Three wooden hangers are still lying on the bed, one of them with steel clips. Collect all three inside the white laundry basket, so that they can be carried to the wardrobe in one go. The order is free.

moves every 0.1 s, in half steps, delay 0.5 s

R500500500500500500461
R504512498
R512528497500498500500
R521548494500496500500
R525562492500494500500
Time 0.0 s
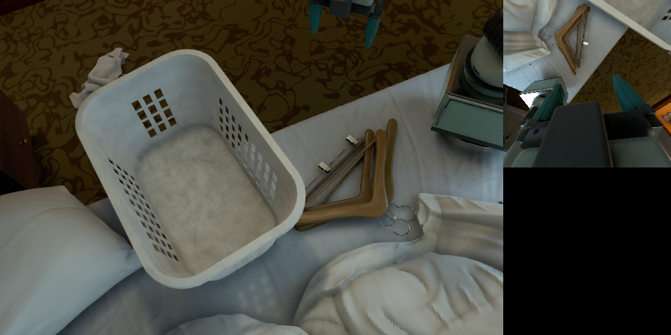C563 R529665401500600500409500541094e607620422

R531578489500494500500
R537590488500494500500
R539600488500492500500
R542604486500492502500
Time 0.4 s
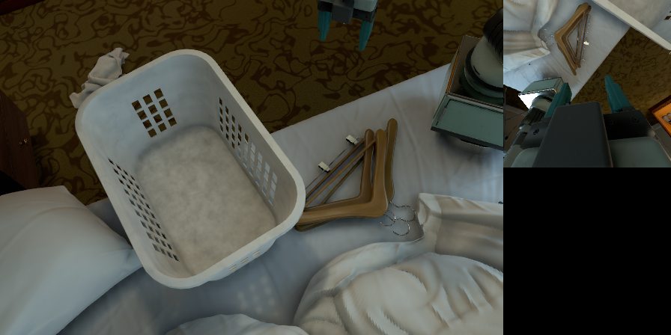C563 R531669401500600500408500540059e608620422

R544608486500492502500
R546610486500492500500
R544608486500492500500
R544610486500492500500
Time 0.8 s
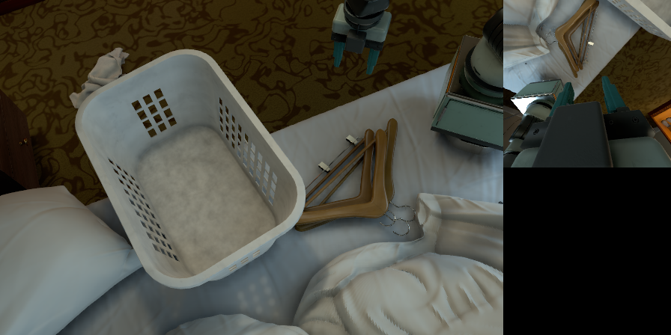C563 R538687398500600500407500536055e614618423

R544608486500492500500
R544608486500492500500
R543612488500492502500
R539608488500492502500
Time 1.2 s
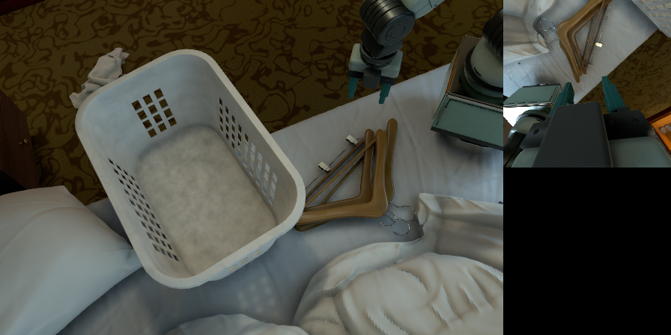C563 R548711395500600500405500530055e617618423

R537606488500492500500
R531596491500494500500
R525584494500496500500
R519574494500496500500
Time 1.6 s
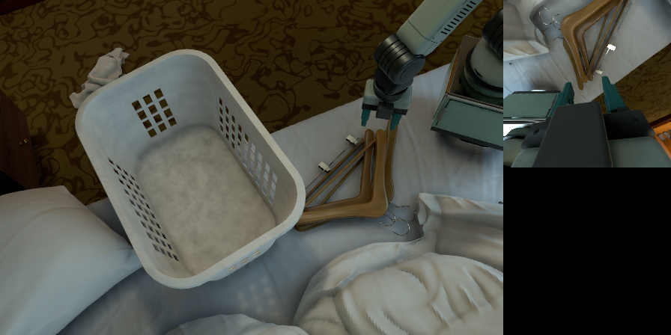C563 R557735392500600500403499524055e611619419

R511560495
R506546499
R502530500
R500512500
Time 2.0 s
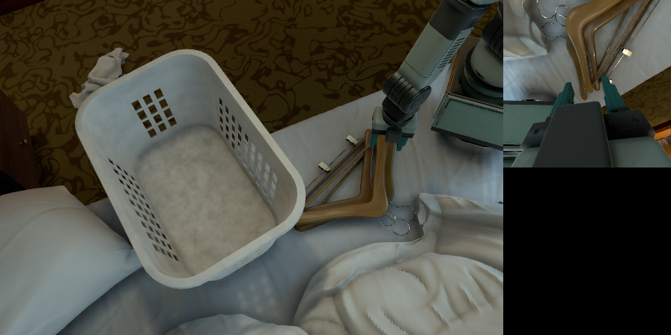C563 R564757390499600501402499519055e599625410

hold
hold
hold
R500518498500500502500
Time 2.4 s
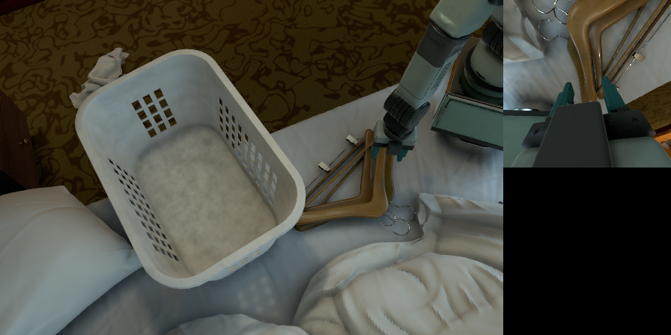C563 R567770389499600501402499518055e589633403

R498538498502500502500
R498556498
R498562498502502502500
R500564498
R500558498
R500550500
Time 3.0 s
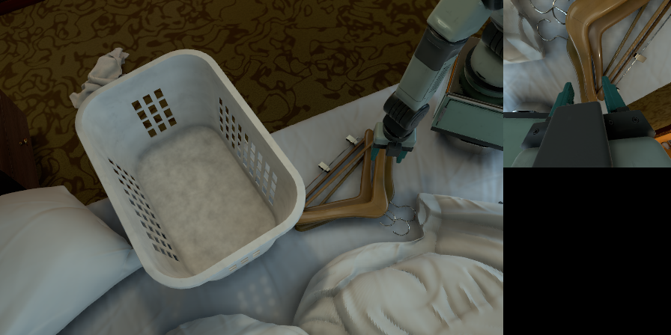C563 R567772389498600501402498518055e587635401

R500540500
R498530500
R500522500
R500510500
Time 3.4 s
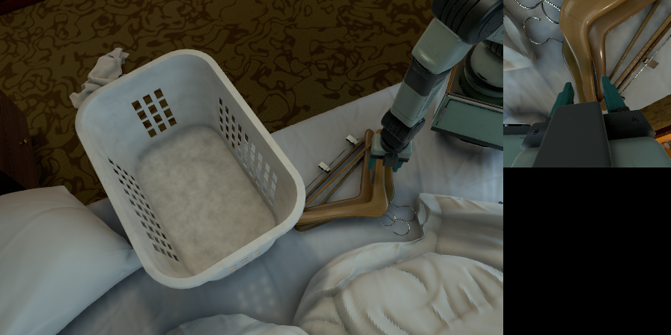C563 R566785388498600502402497519055e580645392

hold
R500500500
hold
R500500500500500500460
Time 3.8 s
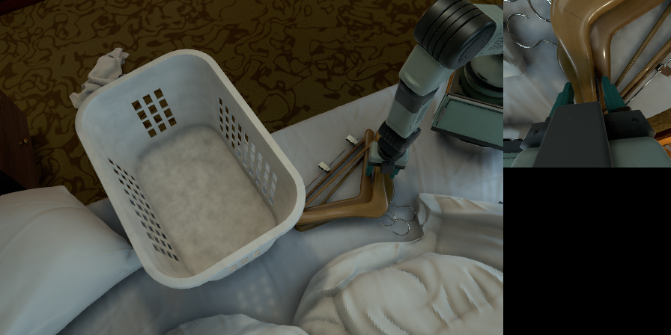C563 R566794388497600502402497519055e574654388

R500500500500500500460
R500500500500500500460
R500500500500500500460
hold
hold
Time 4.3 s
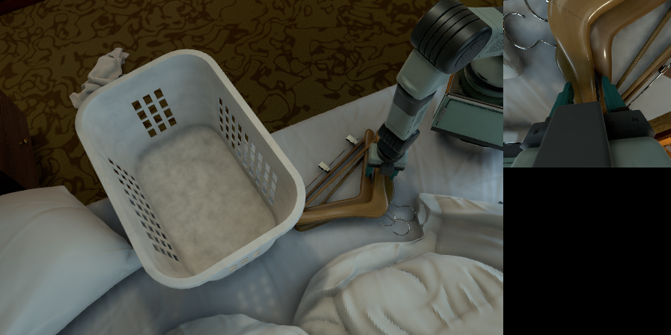C563 R566795388497600502402497519055e573655387

R500498500
R502484500
R502468500
R502452500
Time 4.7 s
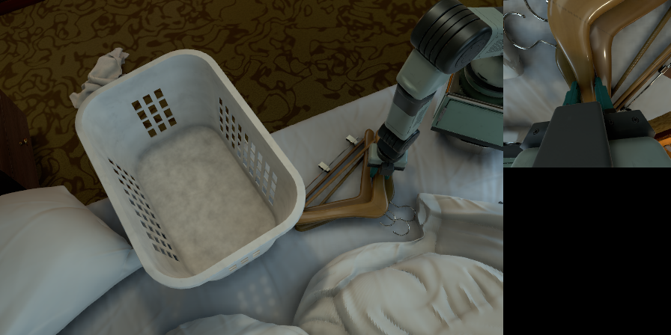C563 R566795388497600502402497519030e573655387

R502440500
R508430501
R512426503
R514428503
R512438503
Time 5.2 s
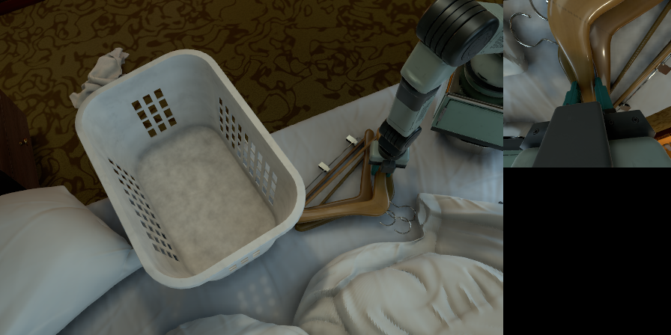C563 R567791389498600502402497519030e575652388

R512450503
R510460501
R508478501
hold
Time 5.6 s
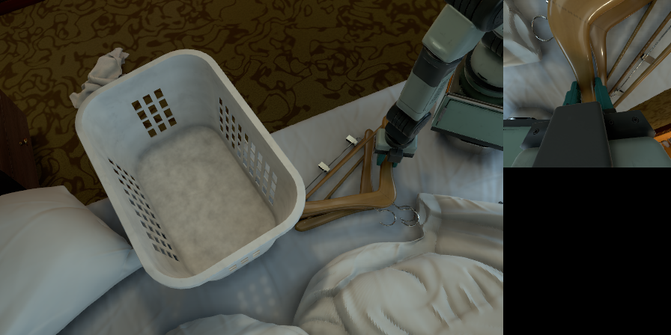C563 R569776389497600502402497519030e585639395

R500498500
hold
R498500500500500502500
hold
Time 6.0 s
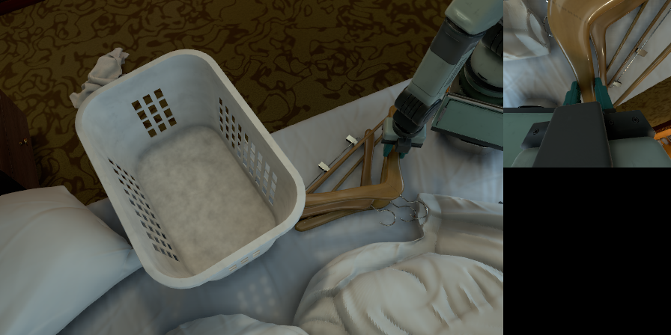C563 R571766389497600502402497519030e594630402

hold
hold
R506480503498504500500
R511460509498510500500
R513446515498518502500
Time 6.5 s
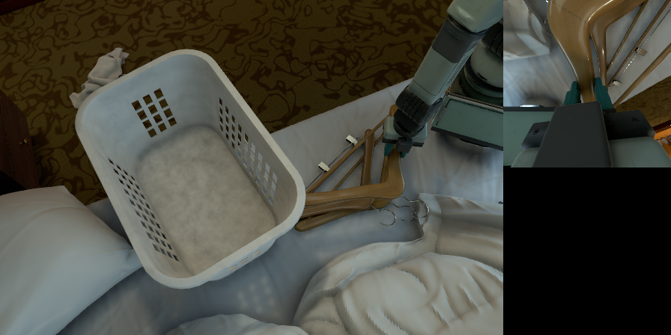C563 R571765390497600502402497519030e595630402

R508438519496528502500
R498432520494538503500
R486430519494544503500
R471428513494548503500
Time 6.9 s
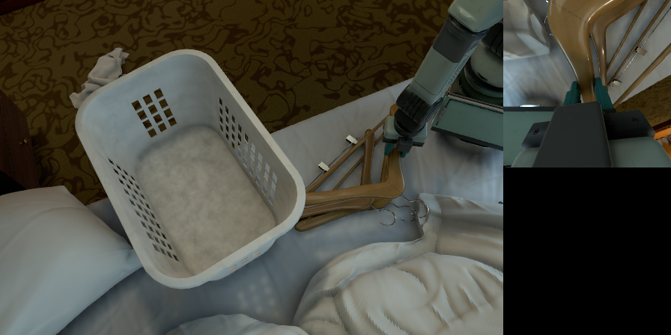C563 R572764390497600502402497520030e597628403

R455428508491552505500
R440428502489552505500
R428432495487548505500
R411432485487548505500
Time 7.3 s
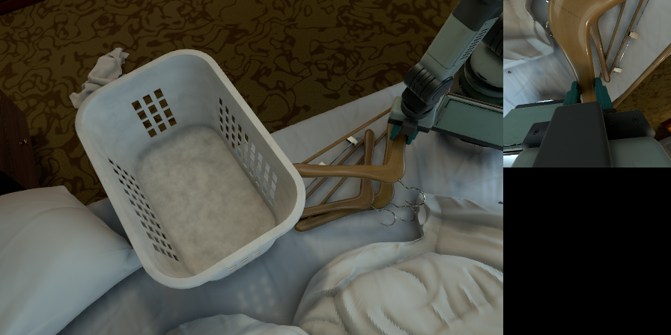C563 R573751394496600500408497539030e609621413

R402438478488544503500
R394446474486538501500
R388448471486536501500
R391454467488532501500
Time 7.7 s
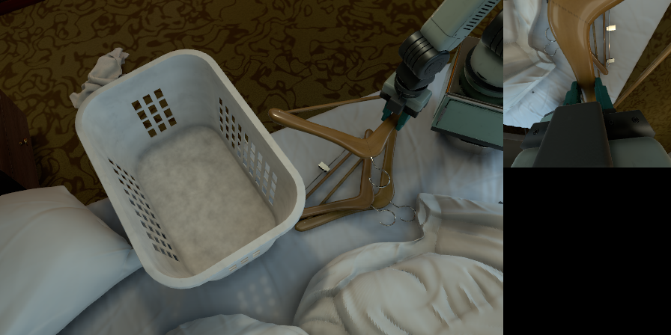C563 R564736396493600496430498571030e619617421

R391460465488530501500
R389464465486528501500
R385468463486528499500
R385472461486528499500
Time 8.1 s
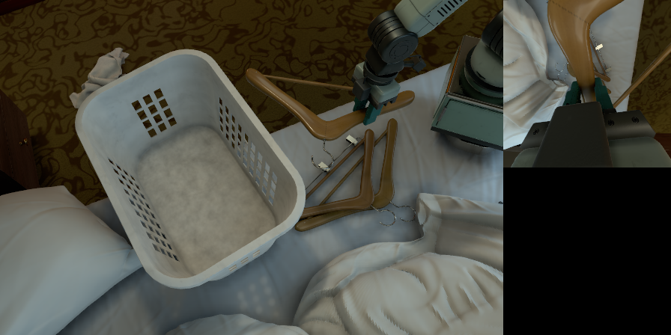C563 R543722391489599489458505590030e614619419

R383478461486528497500
R385486461486526497500
R383494461486528497500
R391508463486526499500
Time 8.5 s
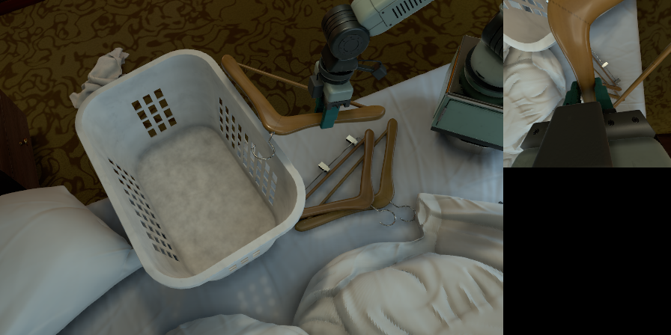C563 R519713384487598482480515597030e600624413

R399520464486524499500
R413536467488522499500
R426556473490520499500
R438570478492516501500
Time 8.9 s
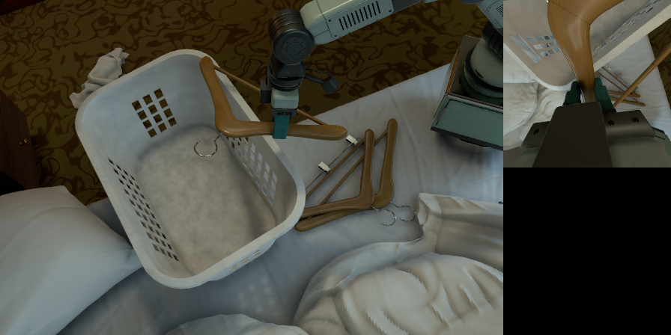C563 R494708376487596475502525597030e580638407

R452588481494514501500
R463606484496512502500
R475612488496510502500
R485606492498508502500
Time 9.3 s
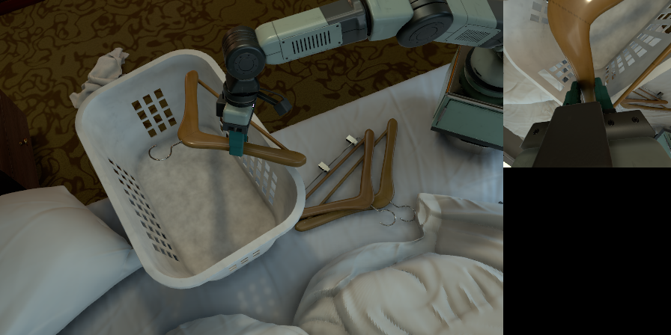C563 R473713369485594469521533592030e561660405

R492602495
R496588496502504502500
R496578496502504502500
R496570496
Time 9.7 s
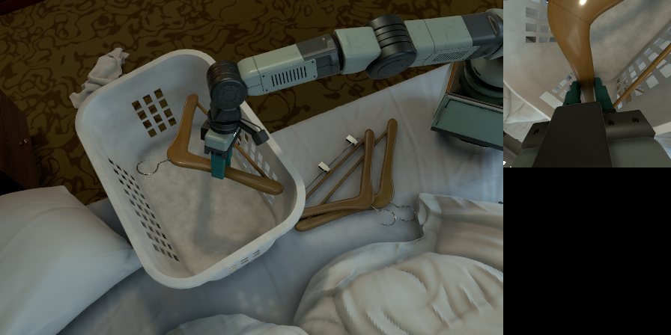C563 R462732364482592466531538587030e552681404

R496556498500502500500
R498546500500504500500
R498534500
R498524498
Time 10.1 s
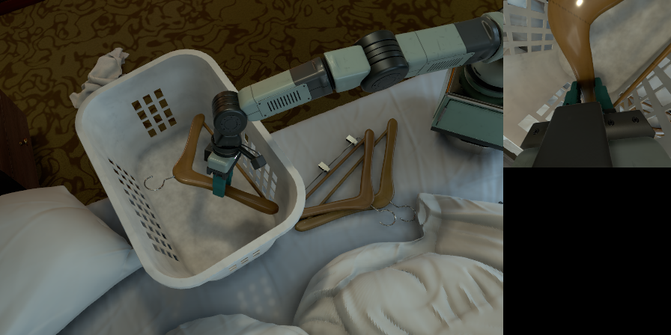C563 R460754363480592466534539585030e550689402

R500512500
hold
R500500500498500500500
hold
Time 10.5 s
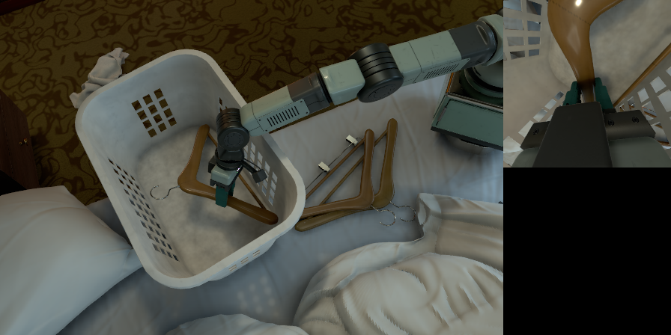C563 R459766362479592467536539585030e549697402

R500502500498500500526
hold
R500500500
hold
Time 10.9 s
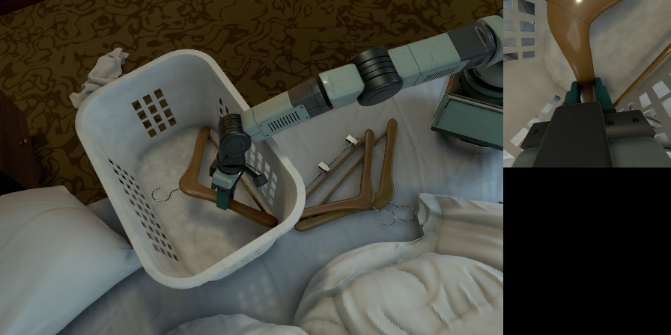C563 R459770362478592468536538585030e549699401

hold
hold
hold
hold
hold
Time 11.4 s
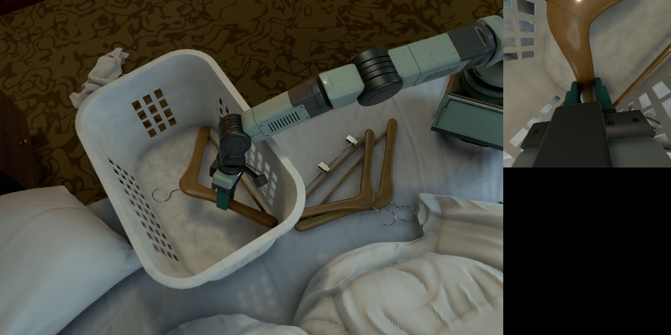C563 R459771362478592468536538585030e549699401

hold
R502480502500500500495
R506458505502498500500
R511438507502494502500
R517430512502492502500
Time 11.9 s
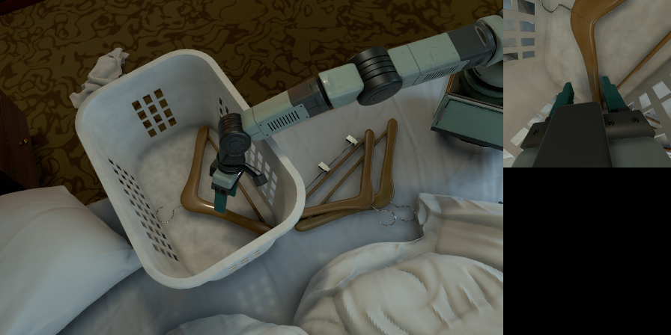C563 R459771362478592467536539585056e549699402

R523410512504486504500
R531400511506480505500
R539388512505474507500
R545390514507472507500
R553392517509466509500
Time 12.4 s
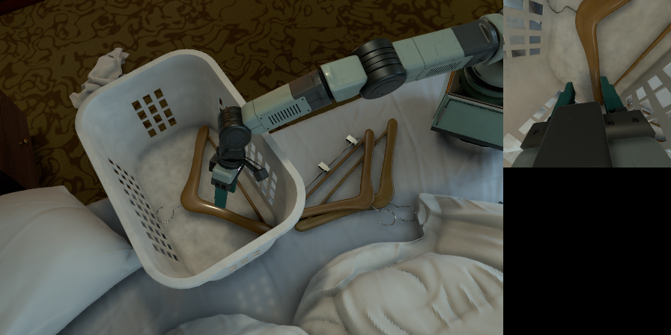C563 R460763363478592468534538586051e550690401

R561400518507462511500
R574408521507458513500
R586426526509454513500
R599454532509450513500
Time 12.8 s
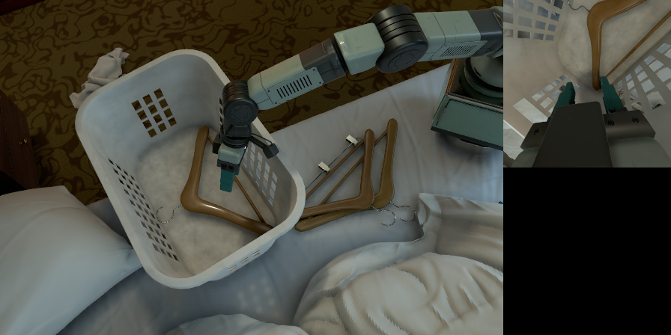C563 R467742366479592467520537591051e557669403

R609482537509448513500
R609514537507452511500
R611536537505454511500
R605554534503456510500
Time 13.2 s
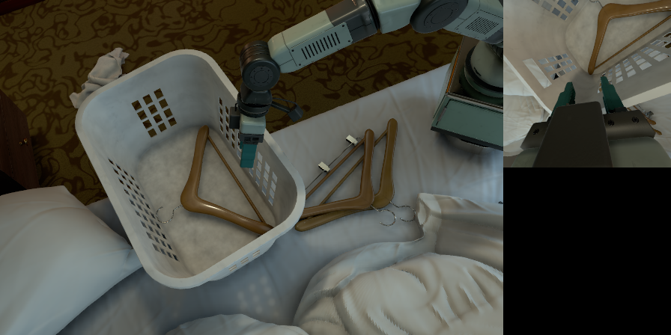C563 R480720370480592467491532594051e570648408

R597564532503458510500
R593570531503460510500
R591574531501462510500
R589578531501462510500
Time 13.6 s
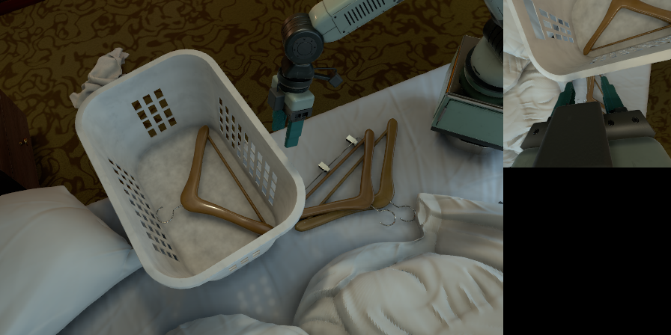C563 R503715377483592465454524586051e587631417

R587578531501462508500
R584582528501464508500
R580586528499466510500
R570584525499472510500
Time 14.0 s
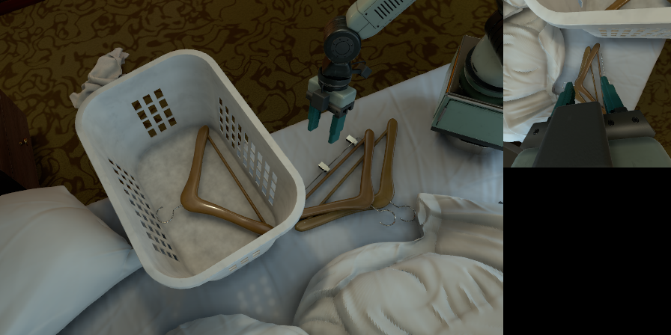C563 R525728384486592462428517567051e595625424

R556578520499476508500
R545574514499480506500
R531564511500486504500
R522552506500492502500
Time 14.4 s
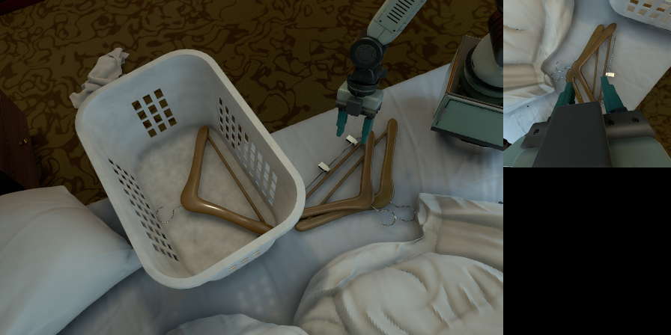C563 R544745390490591459411511545051e594626432

R512538503500496502500
R506522501
hold
R500500500
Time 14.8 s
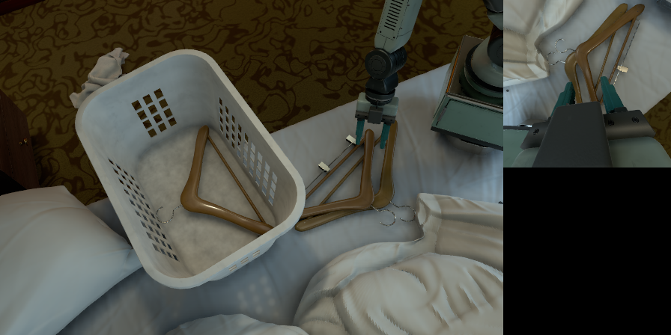C563 R556763395493590457404505528051e581637451

hold
hold
R498520500502500500500
R498540498
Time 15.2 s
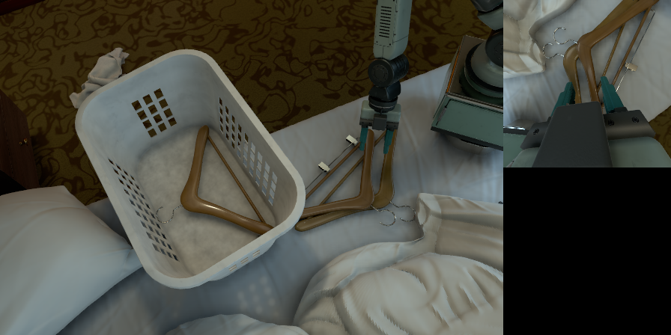C563 R560771395493590457403504524051e573648462

R498554496502500500500e458568522
R496564498504500500500e455580524
R498564500
R500558500
R500550500
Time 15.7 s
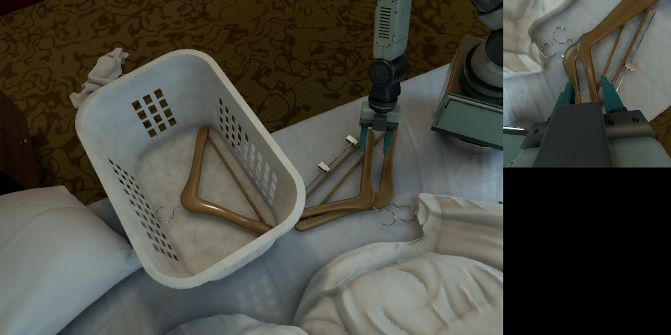C563 R560773396493590457403504524051e571650462

R500542500
R500530502
R500522502
R500512500
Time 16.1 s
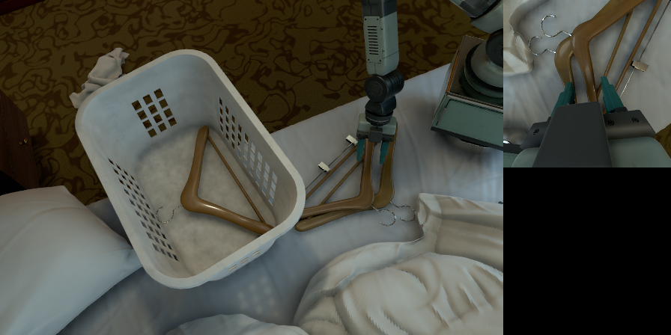C563 R559786395493591459403503523051e562666467

hold
hold
hold
R500500500500500500460
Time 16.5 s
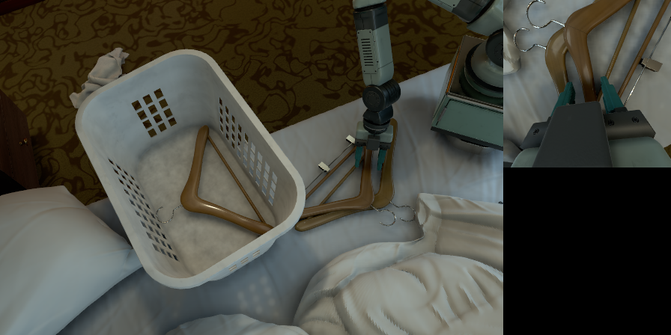C563 R559795395493591459403503523051e558678469

R500500500500500500460
R500500500500500500460
R500500500500500500465
hold
hold
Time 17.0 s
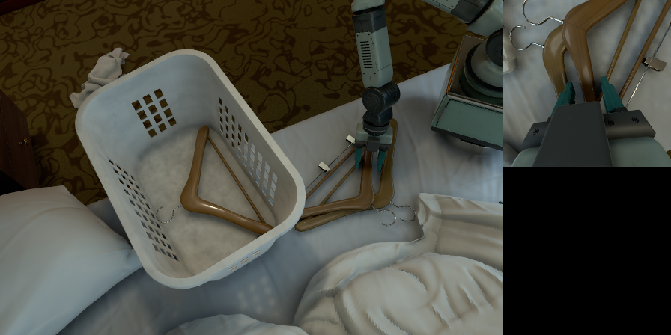C563 R559797395493591459403503524051e558680470

R500490500
R500476500e510474499
R502458500e516454498
R506444503e525436492
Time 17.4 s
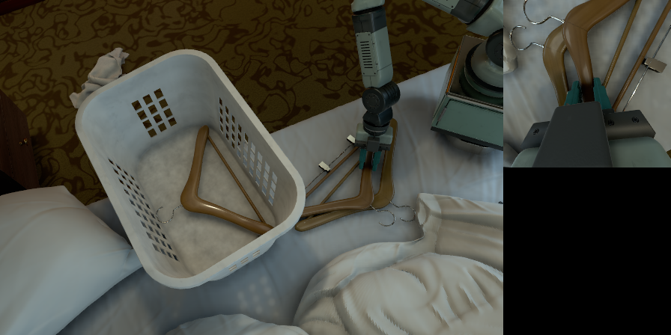C563 R559797395493591459403503523026e558680470

R510434505e533420487
R514426505e544410482
R516426506e550410481
R518434506
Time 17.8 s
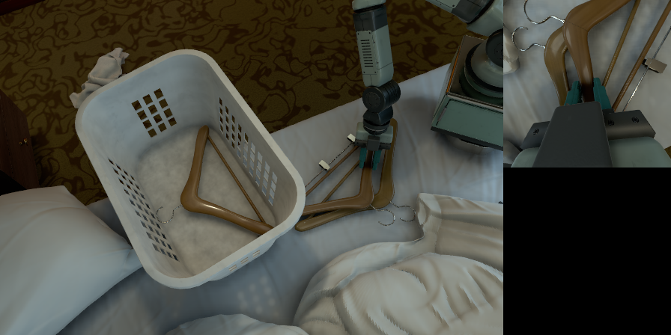C563 R559795395493591459403503524026e559677469

R517446508
R515456508
R508470503
hold
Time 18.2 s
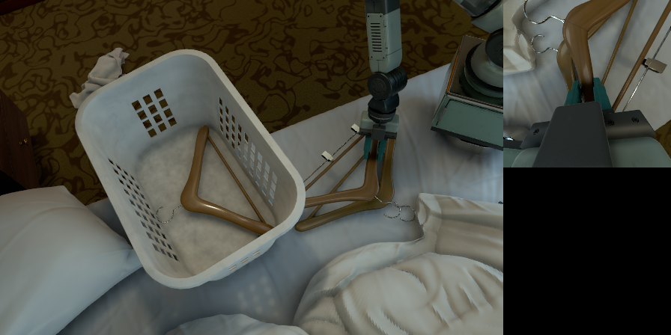C563 R561781396493591459403503524026e566660466

hold
R500500500
hold
hold
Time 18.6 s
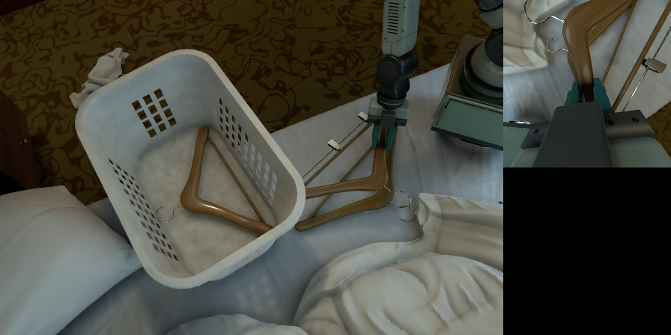C563 R565768397493591459403503524026e577644461

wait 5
R499482506500502496500
R497462510503504492500
R495442514505508488500
R494430516507514487500
R490412517509526489500
